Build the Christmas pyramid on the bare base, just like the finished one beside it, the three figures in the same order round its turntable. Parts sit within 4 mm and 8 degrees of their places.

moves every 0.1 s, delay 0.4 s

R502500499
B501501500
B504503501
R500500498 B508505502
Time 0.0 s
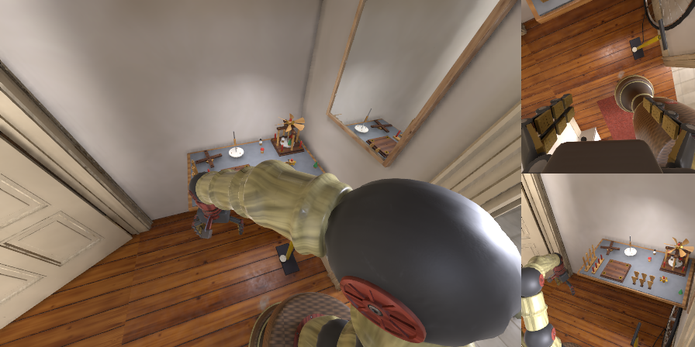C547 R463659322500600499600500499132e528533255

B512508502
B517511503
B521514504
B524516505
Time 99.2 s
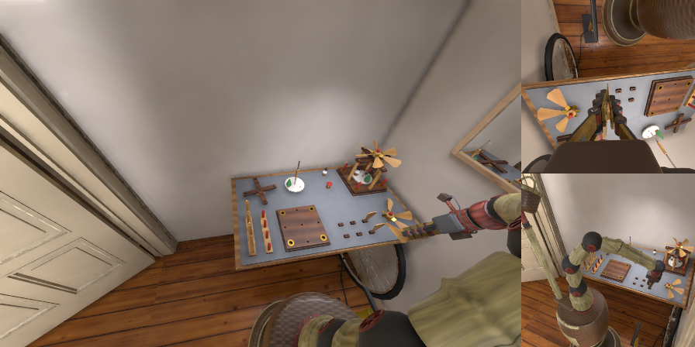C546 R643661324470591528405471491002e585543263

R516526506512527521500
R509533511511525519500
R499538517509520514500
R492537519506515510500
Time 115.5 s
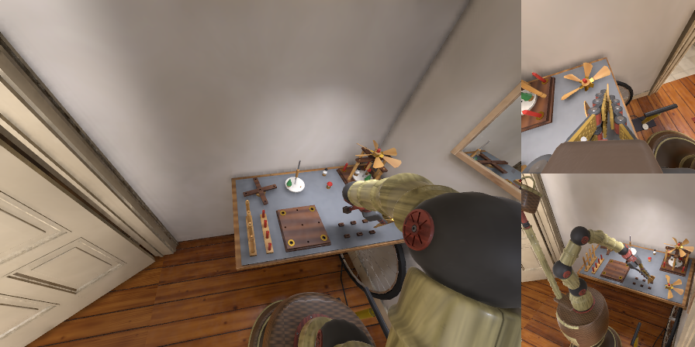C546 R629664342568573501487513402002e555544268

R514504491511527523500
R513506491511527523500
R513507493512527522500
R512509494512527522500
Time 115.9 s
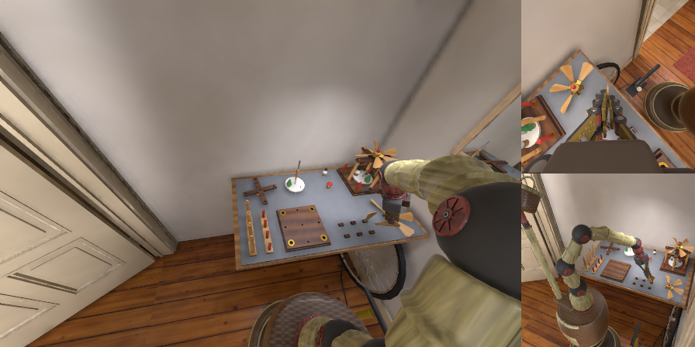C546 R632659339537592492445515418002e560539267

R511510495512527522500
R511511496512527521500
R510512497512527521500
R510513498512527521500
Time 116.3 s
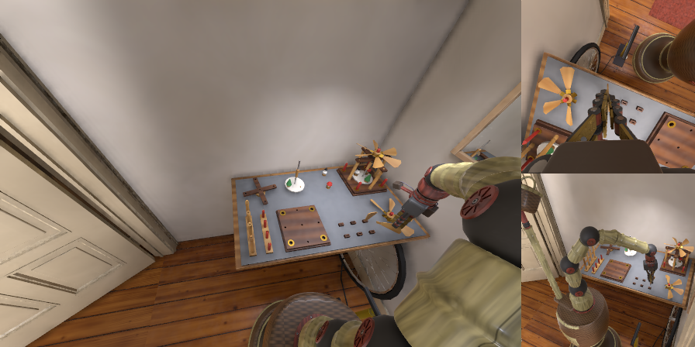C546 R638662336502600501414502449002e571540270

R510514498512527521500
R510515499512527521500
R510516499512527521500
R510516500513528521500
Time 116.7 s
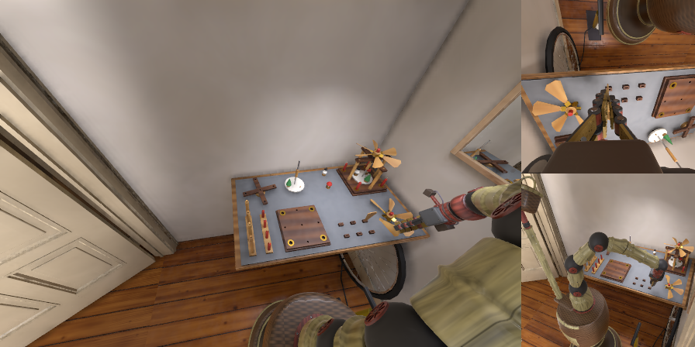C546 R643668335474594523404477485002e585545270

R509518500513528520500
R507524500511526519500
R504528499510523518500
R502529500509519514500
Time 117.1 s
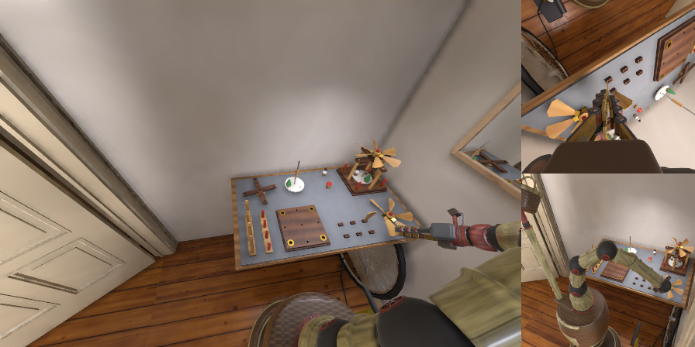C546 R648675335462577551416448516002e599553268

R500526500506514510500
R497518499503508506500
R497511499
hold
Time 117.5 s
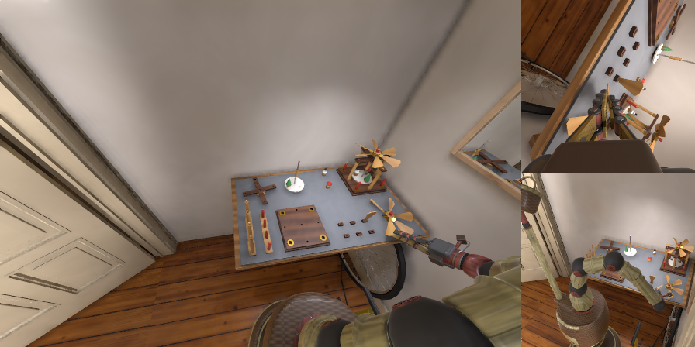C546 R651686336466556576444424531002e611563264

hold
hold
hold
hold
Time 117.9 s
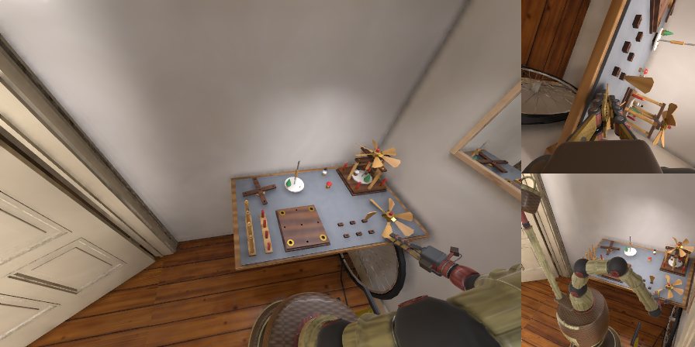C546 R651693336471550582453418533002e617570263

R498498499
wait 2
R501501501
R502503503501500500500
R503502505
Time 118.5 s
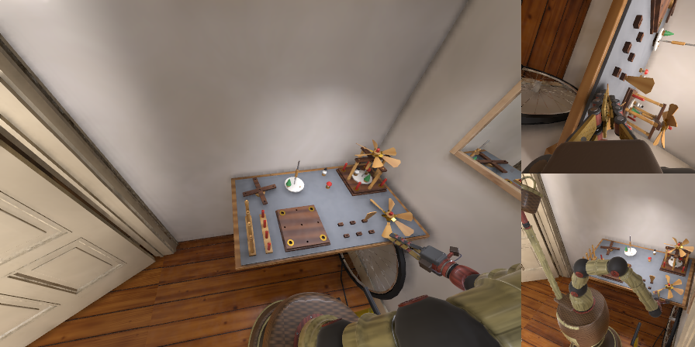C546 R651693336471550581453418533002e617570264

R504500505
R503499504
R501498503
R500497502
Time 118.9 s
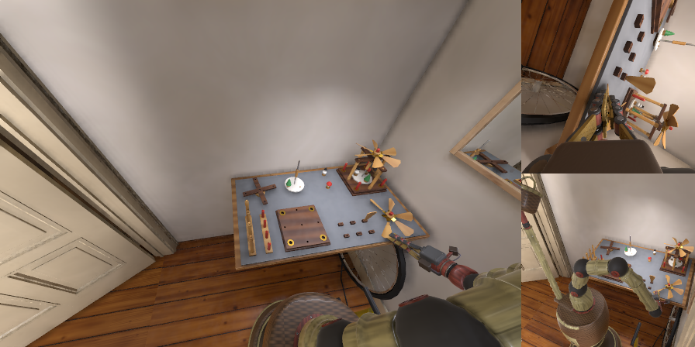C546 R652695337470550582453418533002e618572264

R500497502
R500499502
R501500501
R501499502
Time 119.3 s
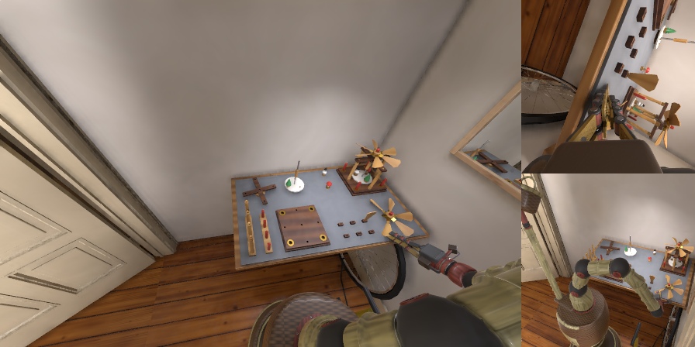C546 R653695339470550582453418533002e619573265

R501498503
R501498503500501500500
R502499503
R502498503
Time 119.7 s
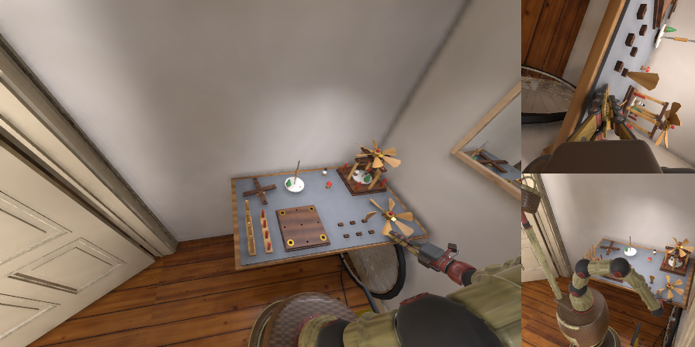C546 R654695340470550582453418532002e619573266

R502498503
R501498502
R501499502
hold
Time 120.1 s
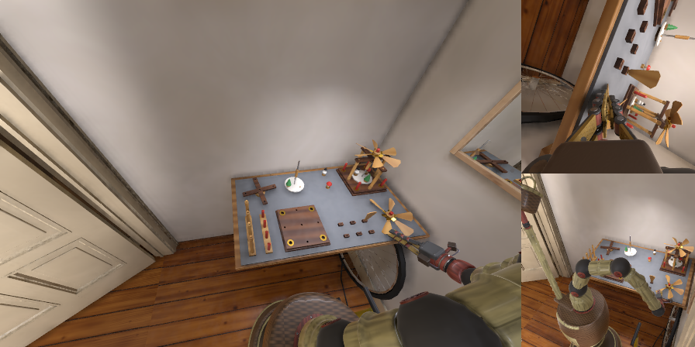C546 R655695342471549582453418533002e620574267

hold
hold
R499498499500500500510
R499498499500500500507
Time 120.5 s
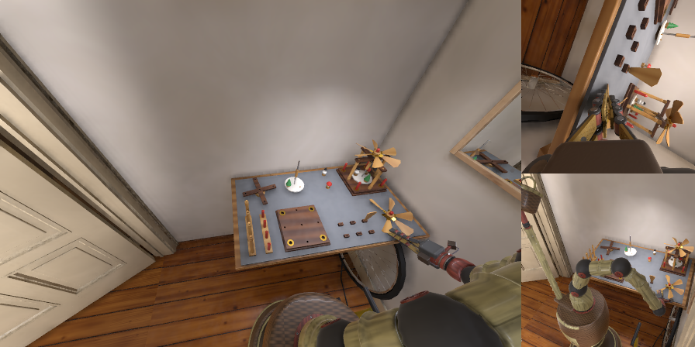C546 R656695343471549582453418533002e620574267

hold
hold
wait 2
R500496496
R502492490
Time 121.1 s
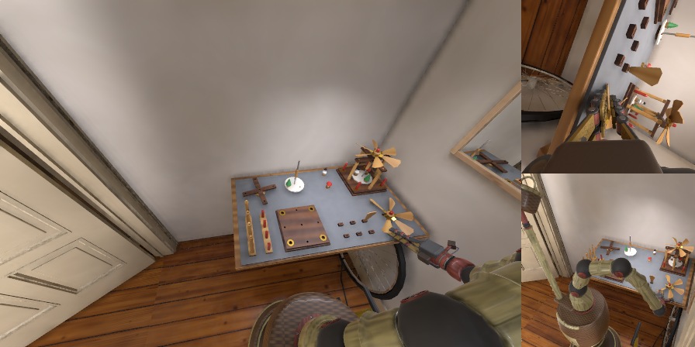C546 R656695343471549582453418533011e620574267

R504486485499499499500
R504482484497497497500
R503475488493493493500
R502466492487488488500
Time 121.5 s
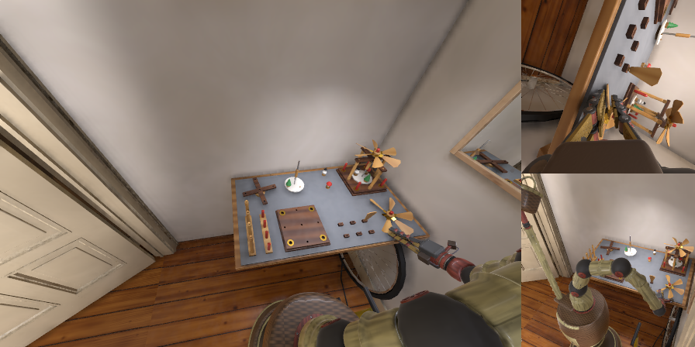C546 R656695342471549582453418533013e620574267

R503464504482483484500
R505472520479480480500
R507485535477478478500
R509494546476477478500
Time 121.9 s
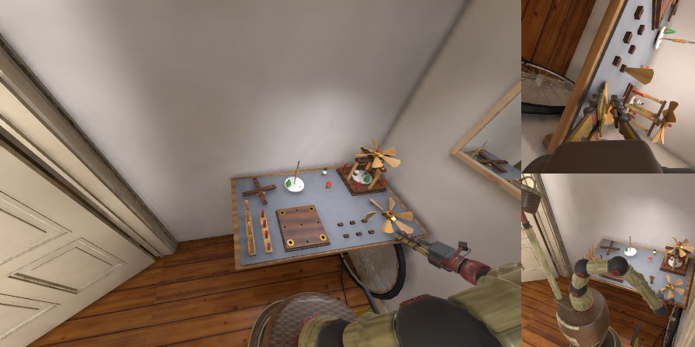C546 R658688337470555578447422534013e616568264

R509499550477478479500
R508499548479480480500
R506500539482483481500
R504502528486486484500
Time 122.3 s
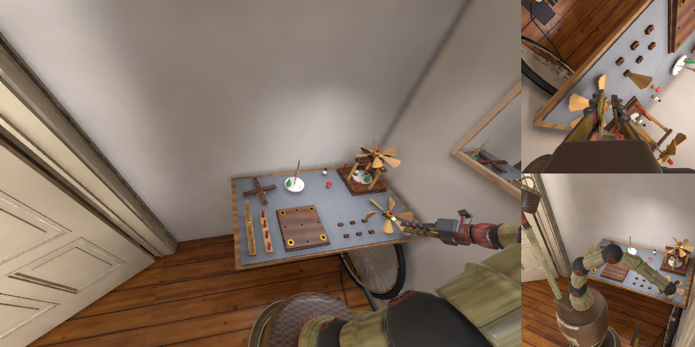C546 R660677344471582549420451534013e606557273

R502505517489489488500
R501506507492492492500
R499506501496496495500
hold
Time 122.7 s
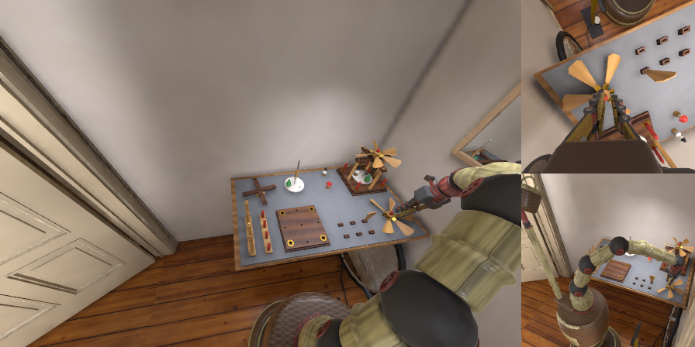C546 R664678362488598513402486517013e602561291

hold
R499498499500500500500
hold
hold
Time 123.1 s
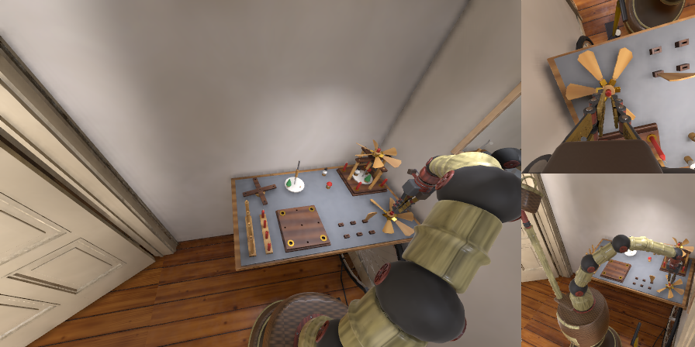C546 R665681367501600500400501506013e600564298

R499502499500500500517
R498506498
R498508498
R499509499
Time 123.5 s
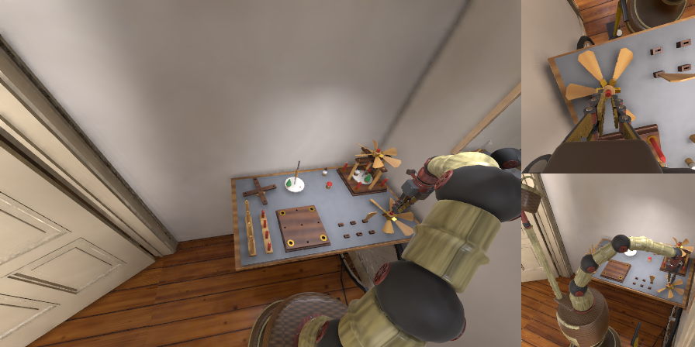C546 R665681367501600500400501506013e600564299

R499511499
R499513499
R499510499
R499507499
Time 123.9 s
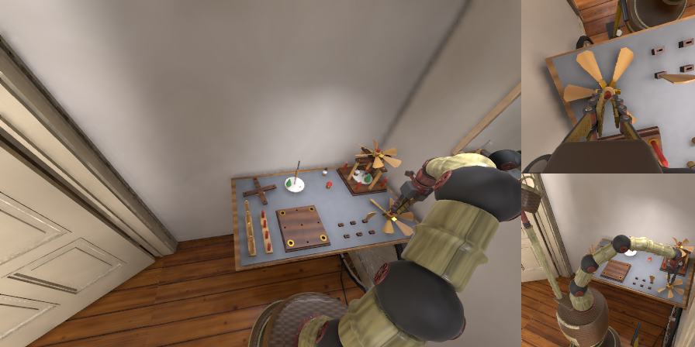C546 R665684367501600500400501506022e601566300

hold
hold
R499498499
hold
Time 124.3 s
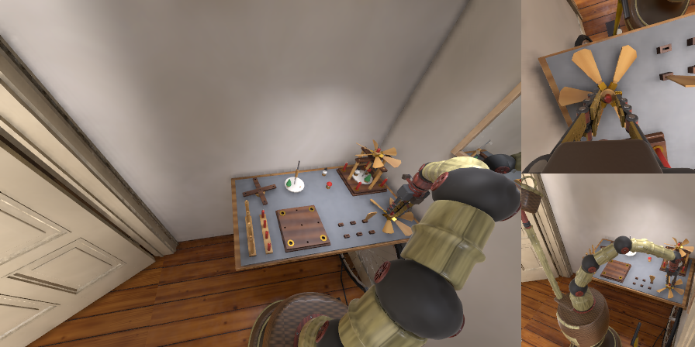C546 R665690367500600500400500506030e602568301

R499498499500500500470
R499498499
hold
hold
hold
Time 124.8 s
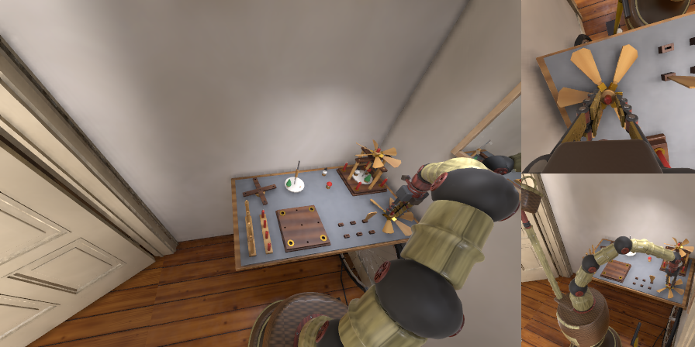C546 R665691367501600500400501506030e602568301

hold
hold
hold
hold
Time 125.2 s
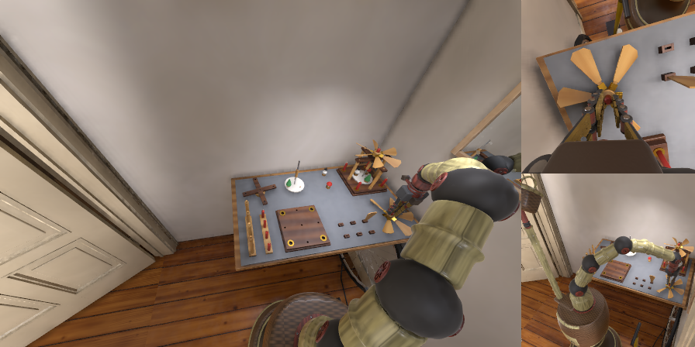C546 R665691367500600500400500506014e602568301

hold
R499498499500499500500
R499498499500493500500
R499498498500485500500
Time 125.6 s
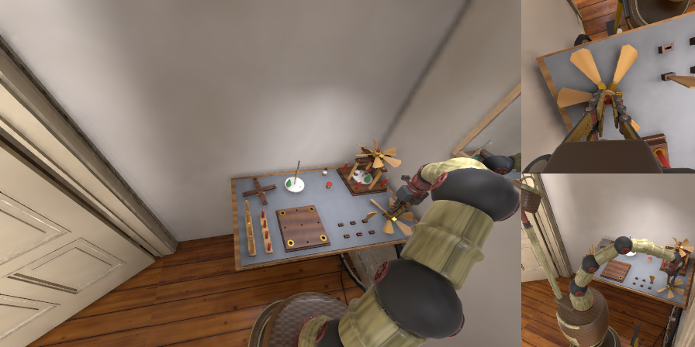C546 R665691367500600500400500506013e602568301

R498498498500478500500
R498498498500473500500
R498498498500471500500
R498498498500471500500
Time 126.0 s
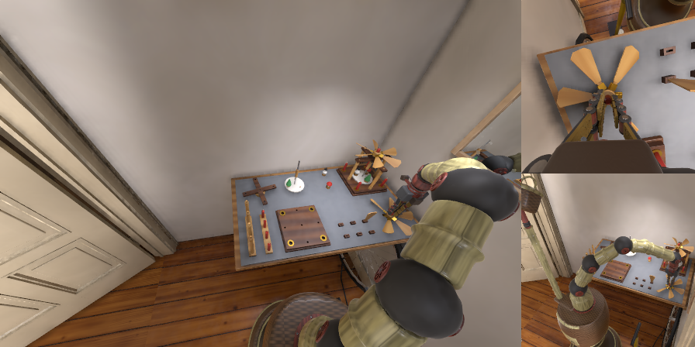C546 R665691367500600500400500498013e602568301

R498498498500471500500
R498498498500470500500
R498498498500470499500
R498498498500472499500
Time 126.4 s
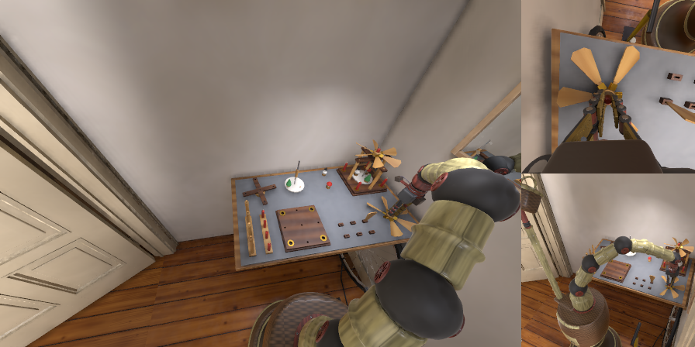C546 R665691367500600500409500459013e602568301

R499498498500477500500
R499498498500483500500
R499498499500491500500
hold
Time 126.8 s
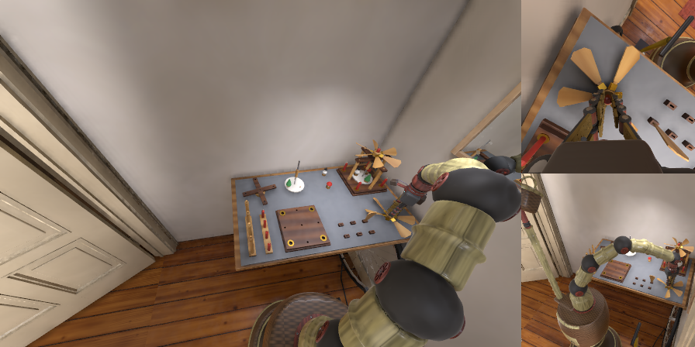C546 R664691366500600500439500421013e601567300

hold
R499498499500500500513
hold
hold
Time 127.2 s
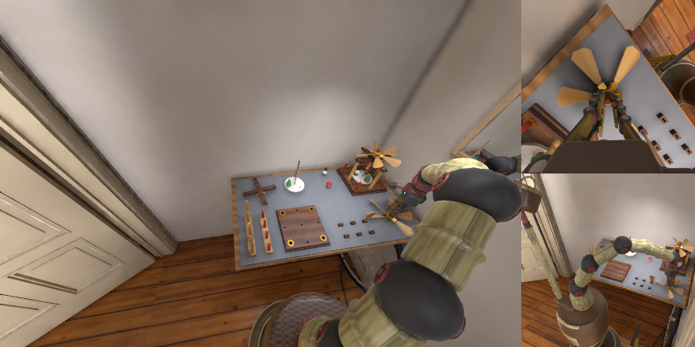C546 R664691366500600500452500412013e601567300

hold
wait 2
R499496499
R499489499
R498479499500500499500
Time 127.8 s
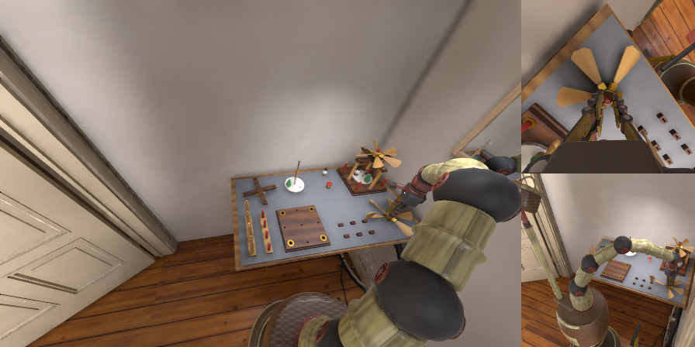C546 R664691366500600500452500412024e601567300

R494472498499498496500
R487470496499495492500
R474471493498490484500
R463473491496485476500
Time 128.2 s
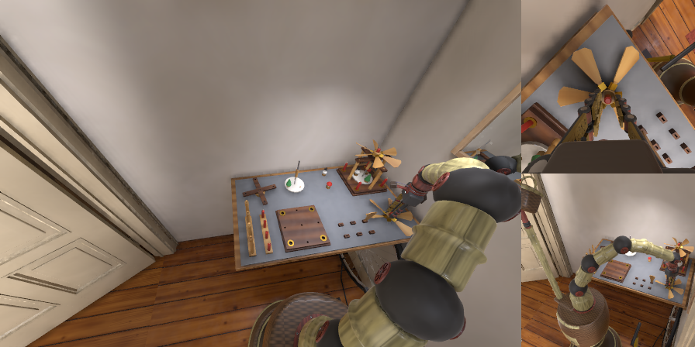C546 R664688366500600500452500412026e600565299

R456475490495483471500
R455478490494482469500
R455482490494481470500
R457484491495482471500
